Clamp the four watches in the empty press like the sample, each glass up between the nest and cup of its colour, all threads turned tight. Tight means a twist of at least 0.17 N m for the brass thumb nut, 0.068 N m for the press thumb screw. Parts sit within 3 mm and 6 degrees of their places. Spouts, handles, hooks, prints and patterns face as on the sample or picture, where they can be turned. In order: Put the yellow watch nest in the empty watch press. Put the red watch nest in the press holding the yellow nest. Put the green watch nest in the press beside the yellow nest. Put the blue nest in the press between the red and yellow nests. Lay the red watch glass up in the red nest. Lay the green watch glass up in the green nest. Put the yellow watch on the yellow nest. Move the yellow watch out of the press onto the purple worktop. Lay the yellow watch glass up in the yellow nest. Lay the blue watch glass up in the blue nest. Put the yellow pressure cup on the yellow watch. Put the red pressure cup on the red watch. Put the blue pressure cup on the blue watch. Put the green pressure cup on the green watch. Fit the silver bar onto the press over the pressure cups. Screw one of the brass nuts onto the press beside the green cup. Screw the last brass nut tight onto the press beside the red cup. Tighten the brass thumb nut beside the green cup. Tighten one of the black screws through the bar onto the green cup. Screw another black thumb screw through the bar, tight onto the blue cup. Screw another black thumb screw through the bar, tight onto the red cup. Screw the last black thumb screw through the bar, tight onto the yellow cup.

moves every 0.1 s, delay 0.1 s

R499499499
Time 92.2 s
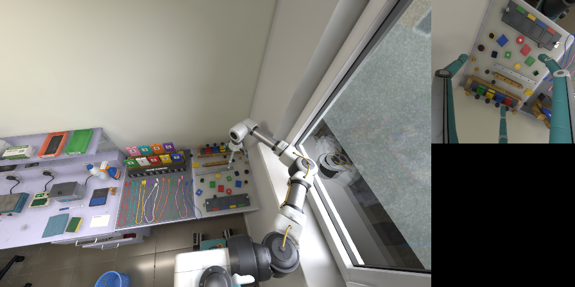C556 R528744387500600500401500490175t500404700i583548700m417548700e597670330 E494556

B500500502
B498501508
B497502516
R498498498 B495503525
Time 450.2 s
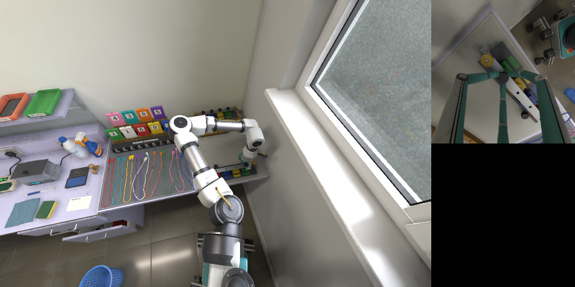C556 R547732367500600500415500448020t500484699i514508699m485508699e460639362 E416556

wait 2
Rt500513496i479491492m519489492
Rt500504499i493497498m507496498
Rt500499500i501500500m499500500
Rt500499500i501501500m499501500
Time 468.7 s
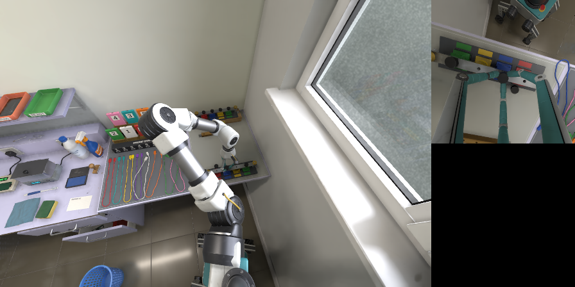C556 R516729360502600491400502503022t500483699i514509700m484510699e455597335 E416556

hold
hold
hold
R501500499
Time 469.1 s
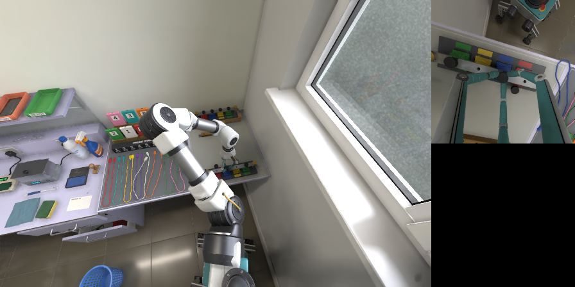C556 R516729360502600491400502503022t500482700i515508700m485510699e455597336 E416556

hold
R501501499
hold
hold
Ri492496497m506495498
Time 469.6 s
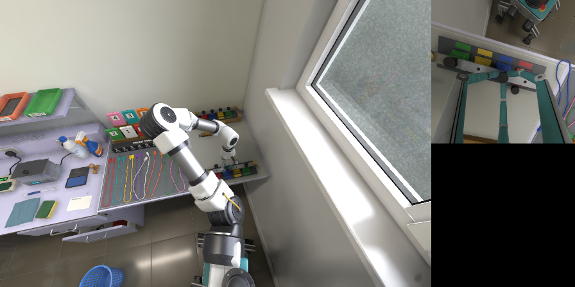C556 R516730360502600491400502503022t500482700i515508700m485510699e455597336 E416556

hold
hold
R501500499t500507498i491495497m509495497
R501501499t500508498i491494497
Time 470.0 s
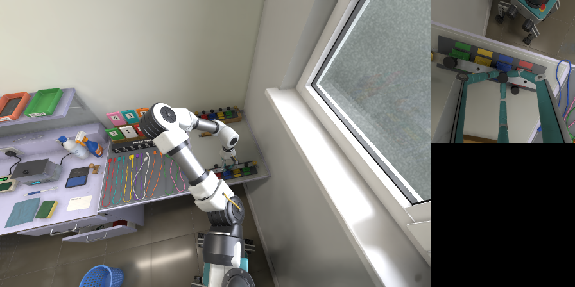C556 R516730360502600491400502503022t500482700i514508699m484509699e455597336 E416556

Rm510495497
R500501499
R500501499
Rt500506498i493496497m507496497
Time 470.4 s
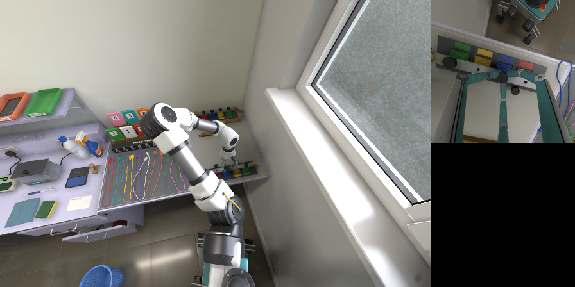C556 R516730361502600491400502503022t500482700i514508699m485509699e455598337 E416556

Rt500502499i498499499m502499499
Rt500499500i500501500m499500500
Rt500499500i501501500m499501500
Rt500498500i502501500m498501500
Rt500498500i502502500m498502500
Rt500496500i505503500m496502500
Rm498501500
Rt500498500
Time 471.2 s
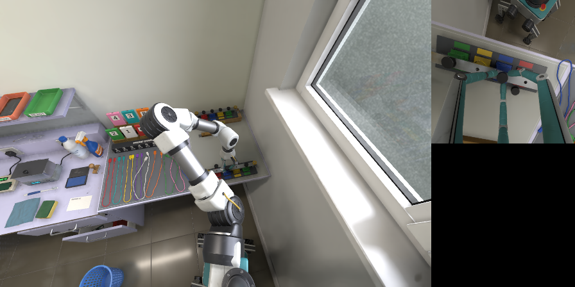C556 R516731360502600491400502503032t500477700i519511699m481511699e455598337 E416556

Rm500500501
hold
R501498498502500501500
R502498498504500501500
R502498497505500501500
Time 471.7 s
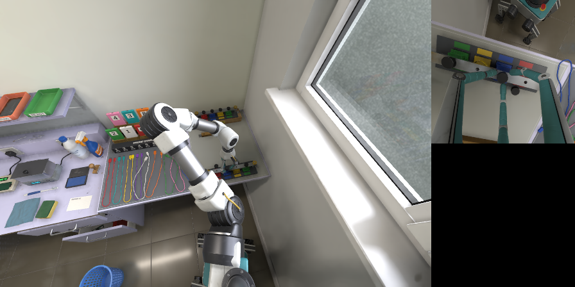C556 R516731360502600492400502503034t500476700i520512699m480512700e456597337 E416556

R502498498505500501500
R501498498505500501500
R501498498504500501500m499500500
hold
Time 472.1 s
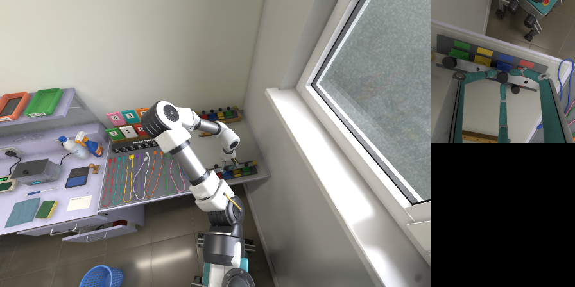C556 R516730360501600497400501503034t500476700i520512699m480512700e458594336 E416556

R501499498502500501500
hold
R501499499501500500500
R501499499
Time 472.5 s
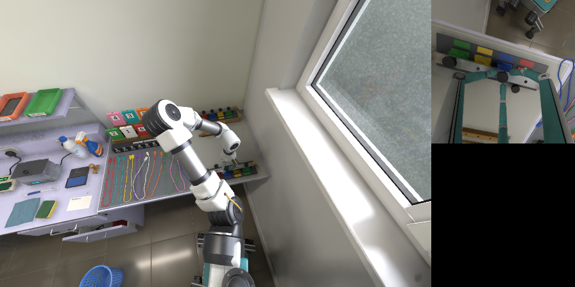C556 R516730360500600500400500503035t500476700i520512699m479512700e459593336 E416556

Rt500503500i498499500m503498500
Rt500506500i496498500m505497500
Rm505497500
Rt500506500i496498500m505497500
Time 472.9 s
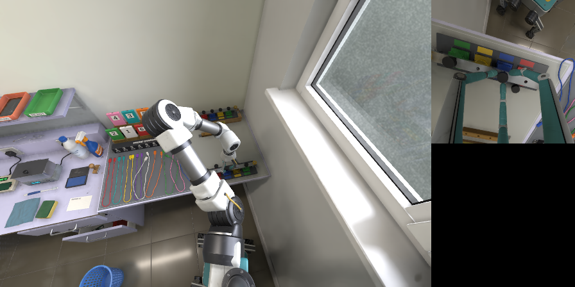C556 R516730361500600500400500503027t500480700i518511699m483510700e459593335 E416556

Rt500501500i496497500m505497500
Ri496497500m501500499
Rt500503499i499499500m503498499
Rt500508498i495497498m508496497
Rt500511497i491495496m512493496
Rm512493496
hold
Ri491495497
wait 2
R501499499
R501500499
hold
R501500499500502500500
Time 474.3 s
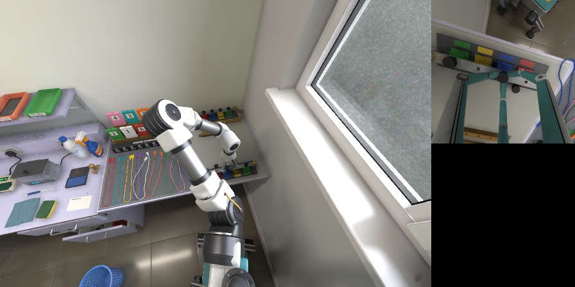C556 R516731361500600500400500503022t500483700i514509699m485509700e459593336 E416556

R501500499500511500500
R501500499500525500500m512492496
R501500499500544500500t500511497i489494496m513490495
R501500499500560501500t500512496i487493495m514489494
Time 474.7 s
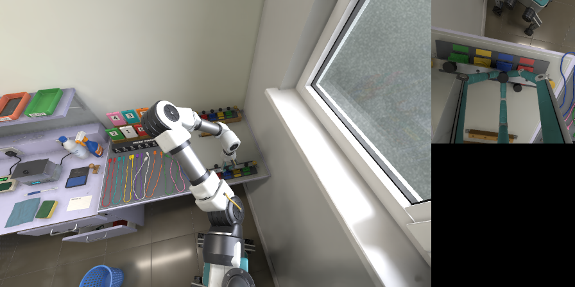C556 R516731361500600500403500524021t500483700i515509699m485509700e456596336 E416556

R501500499500571501500e477528506
R501500499500577501500
R501499499500578500500
R500499499500579500500i487492495e482528503
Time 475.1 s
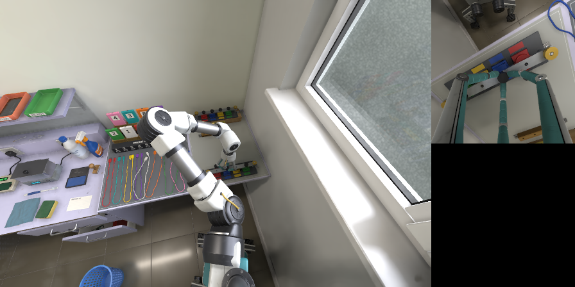C556 R516731361500600500448500585021t500483699i514509699m485509700e449604337 E416556

R500499499500579500500
R501499499501579500500
R501500499501579500500e486523502
R501500498501579500500
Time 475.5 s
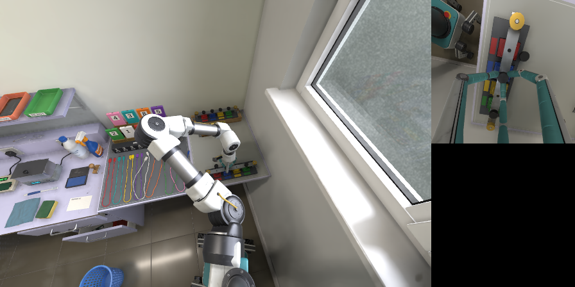C556 R517731361501600500530500596021t500483699i514508699m485509700e443612337 E416556

R501499498500579501500
R501499499500579501500
R501499499500579501500e491519503
R501500499500579500500
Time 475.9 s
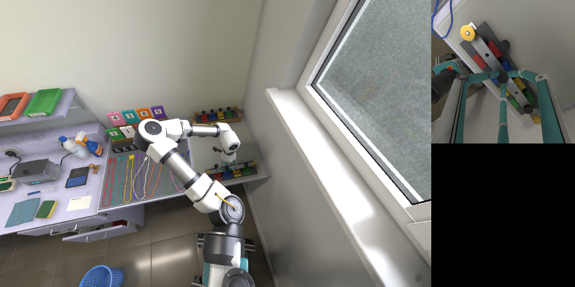C556 R517731360500600500591500541021t500483699i515509699m485509700e440618337 E416556

R500500498501579500500i486493495m514488495
R500499498501579500500
R500499498501579500500e494515500
R500499499500579501500
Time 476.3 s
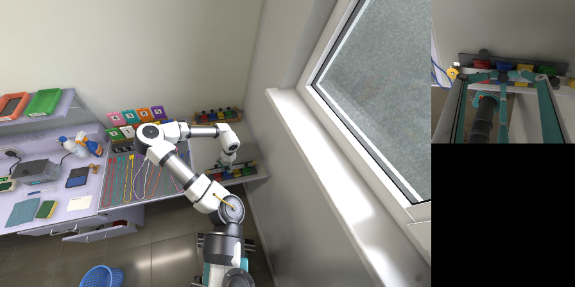C556 R517731360501600500591500459021t500483699i515509699m486509700e438623337 E416556

R501500499500579501500
R501500499500579501500
R500500499500578500500
R500499499500579500500e497512501
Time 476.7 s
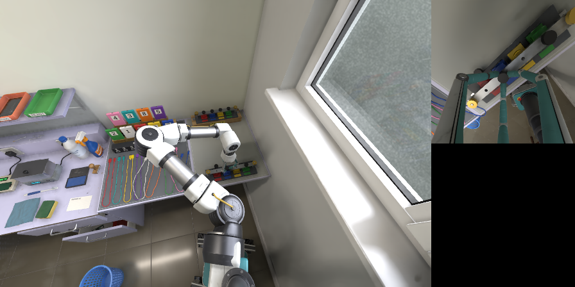C556 R517731360500600500529500404021t500483699i515509699m486509700e436627337 E416556

R500499499500579500500
R500500499501577500500
R500500499501567500500
R500499499500554500500i485494495m513487494
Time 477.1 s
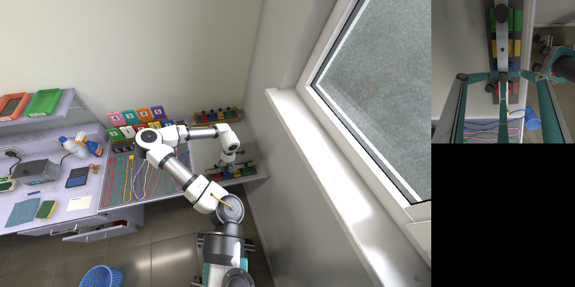C556 R516731361500600500450500413021t500483699i515508699m486509700e434631337 E416556

R500499499500535501500
hold
hold
R501499499500502500500
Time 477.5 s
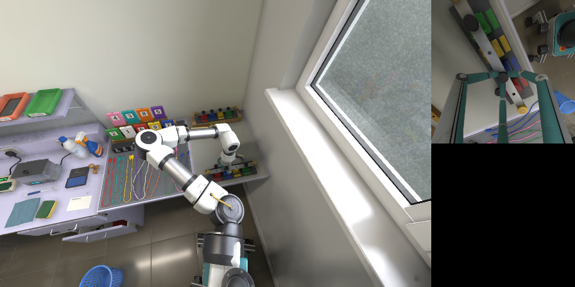C556 R516731361500600500426500432021t500482699i514509699m485507700e434632337 E416556

Ri487492495m514490494
hold
Rt500509498i490494497m511493496
R500499499500499500500t500503499i497498499m504497499
R500499499500496500500t500499500i500501500m499500500
R500499499500487500500t500499500i501501500
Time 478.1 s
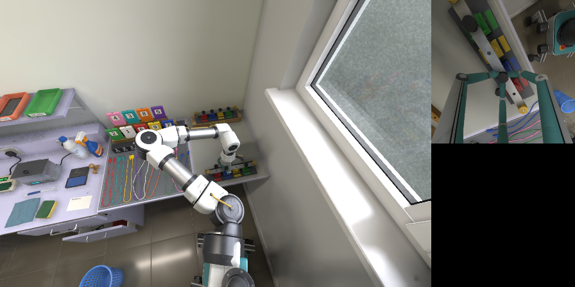C556 R516731361500600500426500432023t500482700i514509699m484507700e434632337 E416556

R501498499500474500500t500499500i501501500m498501500
R501498499500456500500t500498500i502501500m498501500
R501498499500439500500t500496500i504502500m495504500e503491501
R501498499500428500500t500496500i504501500m497503500
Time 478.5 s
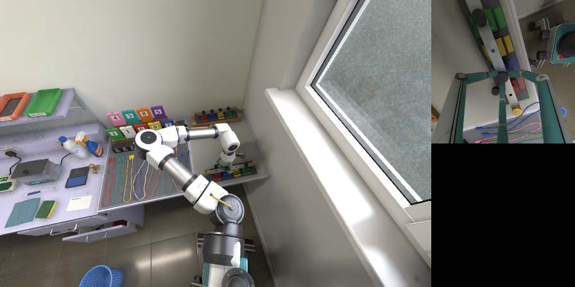C556 R516731360500600500450500413028t500479700i516511699m482508700e435631337 E416556

R501499499500422500500t500498500m498503500
R501499499501420500500
R502499499501419500500i501500500
R501499499500419500500
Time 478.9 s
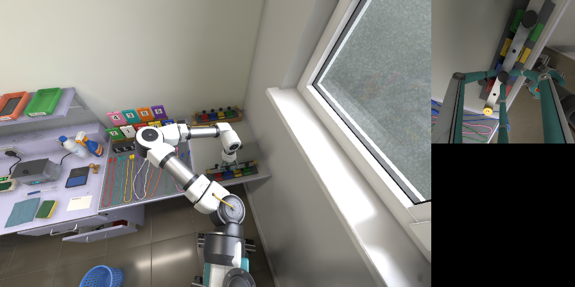C556 R517730360500600500530500404034t500476700i520512699m479512700e437626337 E416556

R501499499500419500500e505486501
R501499499500419500500
R501499499500419500500
R501499499500419500500
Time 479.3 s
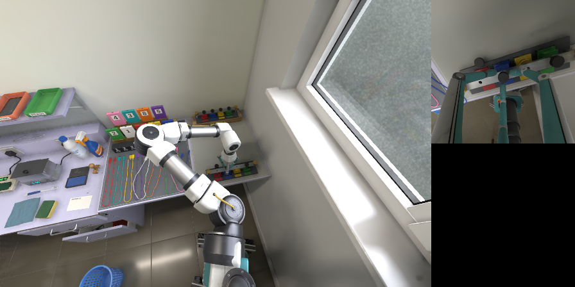C556 R517730361500600500592500461035t500476700i520512699m479512700e439622337 E416556

R500499499500419500500e509484501
R501499499500419500500
R501499498500420500500
R501499498500420500500
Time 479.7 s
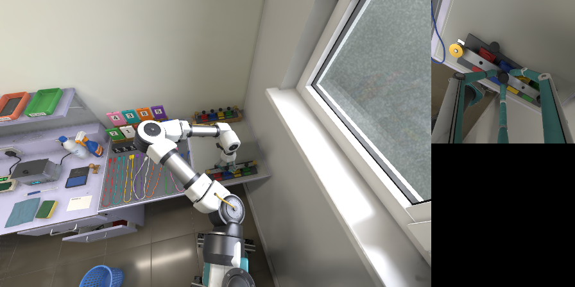C556 R517731361500600500589500545035t500476700i520512699m479512700e441616337 E416556

R501499499500419500500e512480501
R501498499500419500500
R501498499500419500500
R501499499500419500500
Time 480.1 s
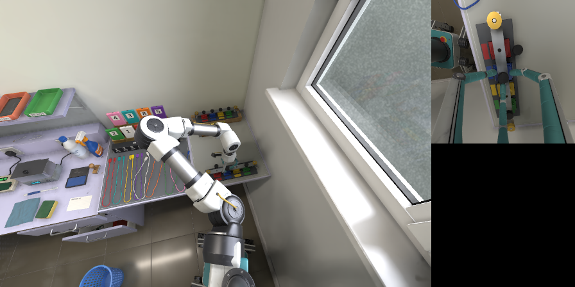C556 R517731361500600500523500597035t500476700i520512699m479512700e445610337 E416556

R501499499500419500500
R501499499500419500500e520476501
R501499499500419500500
R501499498501419500500
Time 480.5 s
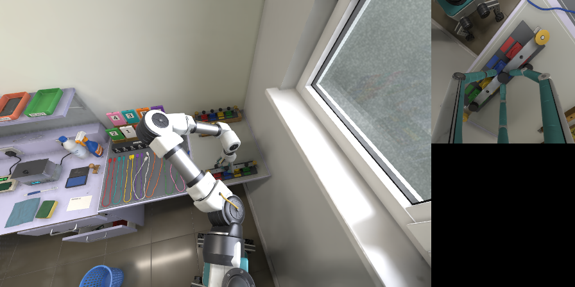C556 R517731361500600500441500580035t500476700i520512699m479512700e451602337 E416556

R501499498501421500500t500503500i498498500m504498500
R501499499500431500500t500506500i496497500m505497500e525477500
R501499499500445499500m505497500
R500499499500466499500t500506500i496498500m505497500
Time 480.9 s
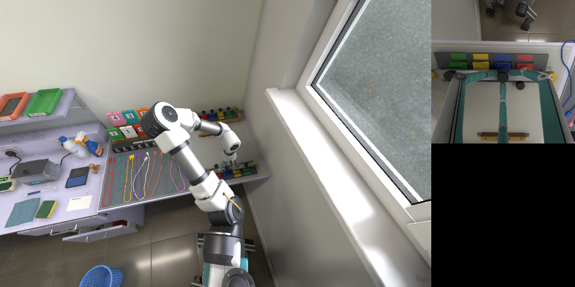C556 R517731360500600500401500512027t500480700i518510699m483510700e459594336 E416556

R500499499500485500500t500501499i496498500m502500499
R500499499500506500500i496498500
R501499499500524500500t500505499i497498499m506498498
R501499499500545500500t500510498i493496497m512494497
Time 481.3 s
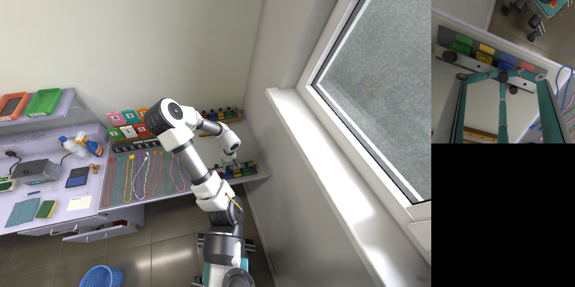C556 R516731360500600500400500496024t500481699i515508700m483509700e459593336 E416556

R501499499501562500500t500511497i491496496m512493496
R501499499501573500500i490496496m511492496e474529504
R500499499500578500500i489496496m511491496
R500498499500580501500t500510497i488494496m513490495
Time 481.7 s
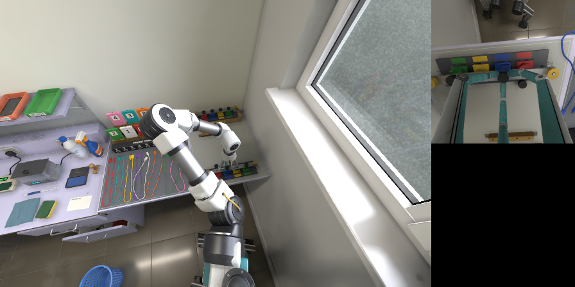C556 R517731360501600500418500557022t500483699i515508699m485509700e451601336 E416556

R501498499500581501500t500511497i487493496m514490495e481529505
R501498499501581501500t500512496i486493495m515490494
R501499499501581500500
R501499499500581500500m515489494e486524503
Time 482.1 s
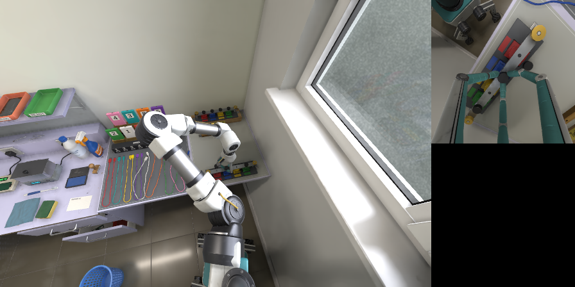C556 R517731360500600500490500599021t500483699i515508699m485508700e445610337 E416556

R501498499500581500500
R501498499500581501500
R501498499501581501500
R501498499501581500500e491519501
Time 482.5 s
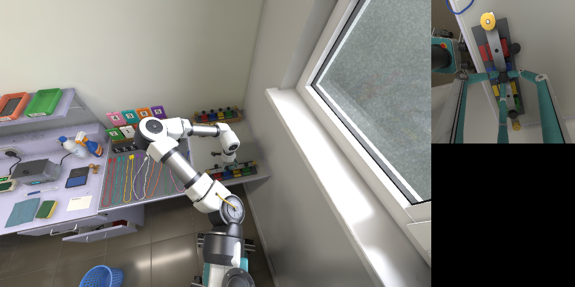C556 R516731360500600500570500572021t500483699i515509699m485508700e441617337 E416556

R501499499500581500500
R501498499500581500500
R501498499500581501500
R501498498501581501500e495515502
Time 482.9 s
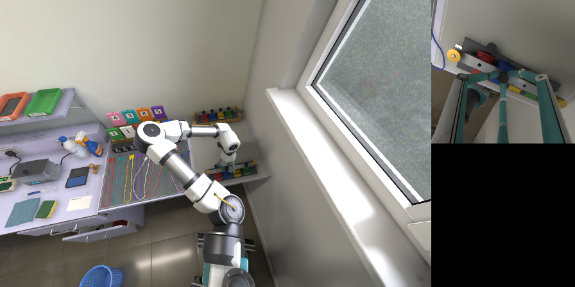C556 R517731360500600500600500493021t500483699i515509699m485508700e438622337 E416556

R501499498501581500500
R501499498500581500500
R500498498500580500500
R500498499500580501500
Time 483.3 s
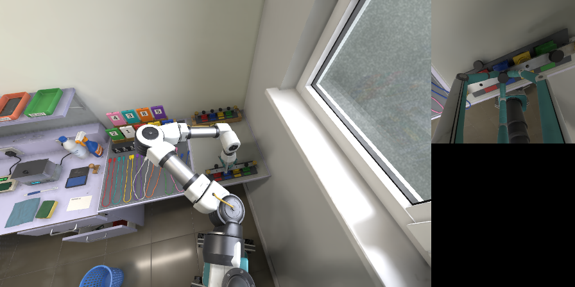C556 R517731360500600500559500419021t500483699i515509699m485508700e436626337 E416556

R500498499500581501500e496511501
R500498499500581500500
R500498499500579500500
R500498499500569500500
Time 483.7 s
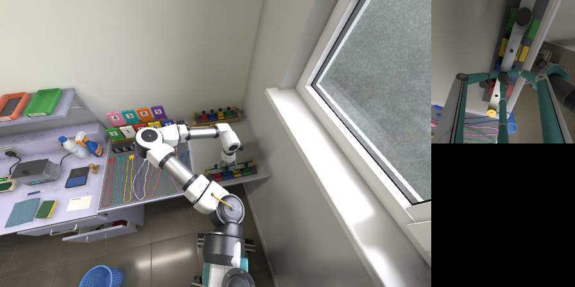C556 R517731360500600500477500403021t500483699i515509699m485508700e435630337 E416556

R500498499501555500500
R501498499501536500500m513489495
hold
hold
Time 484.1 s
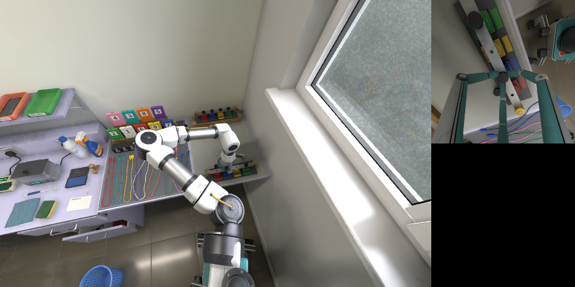C556 R517731360500600500428500431021t500483699i515508699m485508700e434632337 E416556

hold
R500498499t500510497i488493495m512490495
Rt500508498i490495496m509492496
Rt500506498i493496497m507494497
R500498499500499500500t500502499i497499499m502498499
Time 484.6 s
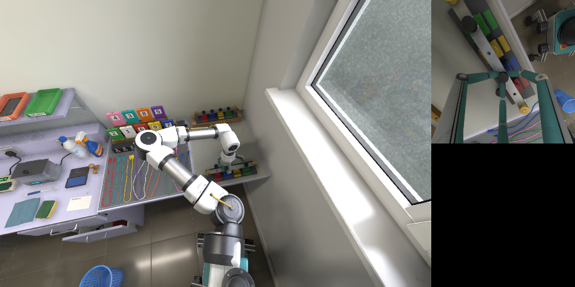C556 R517731360500600500425501434022t500482699i515508699m485507700e434632337 E416556

R501498499500496500500t500500499i500501500m500501500
R501498499500487500500t500499500i501501500m499501500
R501498499500475500500t500499500i501501500m498501500e504494502
R501499499500456500500t500498500i502501500m498501500
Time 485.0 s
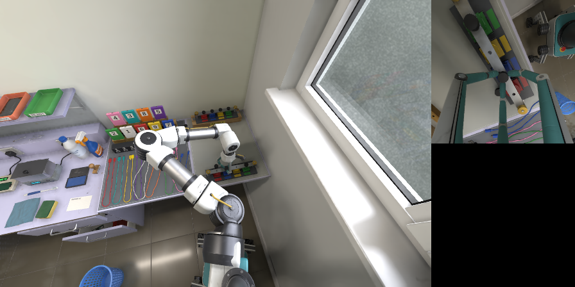C556 R517731360500600500433500426026t500481699i517510699m483509700e434632337 E416556

R501499499500439500500t500496500i503502500m495503500
R501499499500428500500m496503500
R501499499500422500500m498502500
R501499498500420500500
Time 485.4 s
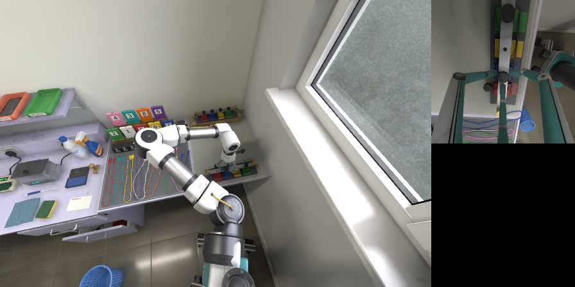C556 R517731361500600500496500400034t500477699i520512699m479511700e436629337 E416556

R501499498500419500500e504488501
R501499499500419500500
R501499499500419500500
R501499499500419500500
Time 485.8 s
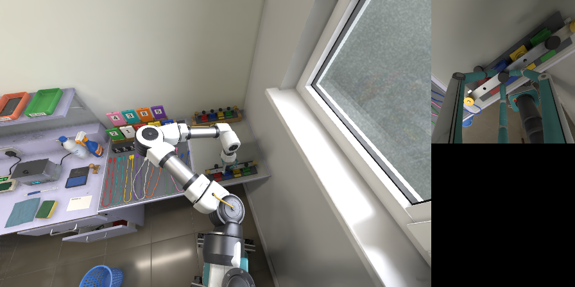C556 R517731361500600500574500432034t500477699i520512699m479512700e437625337 E416556

R501499499500420500500e506486501
R500499499500420500500
R501498499500419500500
R501498499500419500500
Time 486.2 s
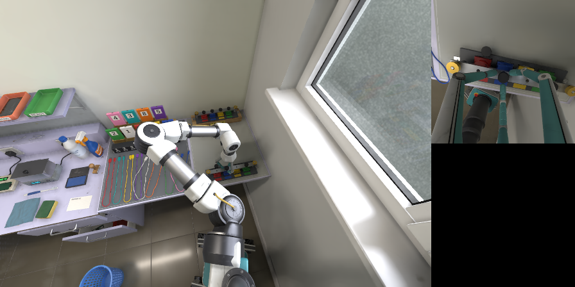C556 R517731361500600500599500512034t500477699i520512699m479512700e439620337 E416556

R501499499500419500500e509483501
R501499499501419500500
R501499498500419500500
R501499498500419500500
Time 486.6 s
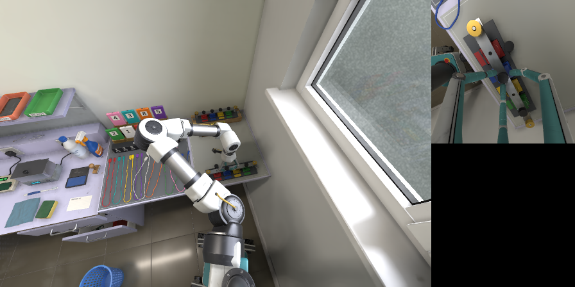C556 R517731361500600500555500584034t500477699i520512699m479512700e442614337 E416556

R501499498500419500500e513481501
R501499499500419500500
R501499499500419500500
R501499499500419500500e519476501
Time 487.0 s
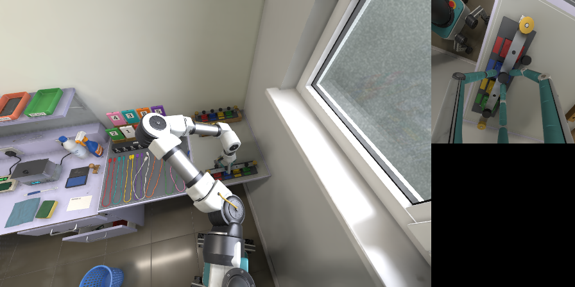C556 R517731360500600500471500596034t500477699i520512699m479512700e447607337 E416556

R501499499500419500500
R501499499501419500500
R501499499501421500500t500502500i498499500m503498499
R500499499501431500500t500505500i496497500m505497499e522478500
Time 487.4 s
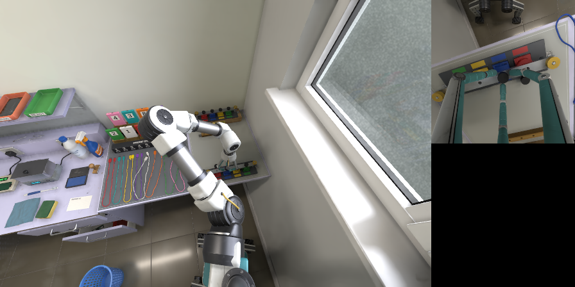C556 R517731361499600500408499540033t500477699i520512699m480511700e454599337 E416556

R501499499500445499500
R501499499500466499500t500504500i496498500m504498500
R501499499500485499500t500499500i496498500m504498500
R500498499500506500500t500499500m500501500
